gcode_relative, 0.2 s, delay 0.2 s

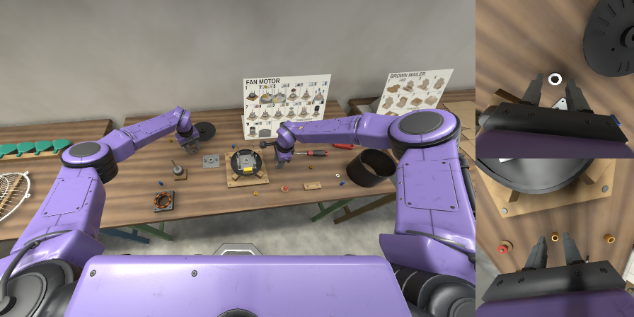R 528 -190 40, 0 -1 -100, 99 11 -1, 33. L 616 230 32, 0 0 -100, 56 -83 0, 46. Base. Head 0 57. Camera 120 0 714, 54 0 -84, 0 -100 0

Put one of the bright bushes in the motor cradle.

T1 G91 G1 X0.3 Y-0.9 Z-8.3 A0.2 B-0.2 C-0.2 S33.3
